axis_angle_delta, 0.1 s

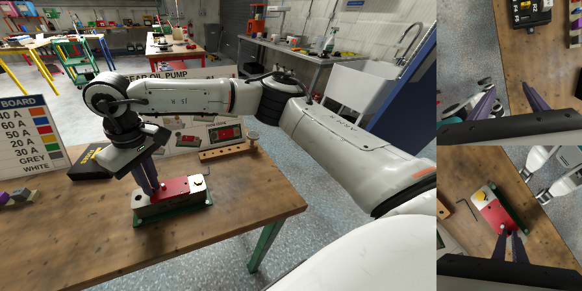R 458 -3 89, 0 1 -100, -57 82 1, 14. L 390 293 121, 0 0 -100, 98 -18 0, 74. Base. Camera 145 -40 458, 67 -36 -65, -47 -88 0

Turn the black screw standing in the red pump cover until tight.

right position: 0.0 0.0 0.0; rotation: -0.03 -0.01 1.00 1.9
left position: 0.0 0.0 0.0; rotation: 0.06 0.72 -0.70 0.1
base: 0.0 0.0 0.0
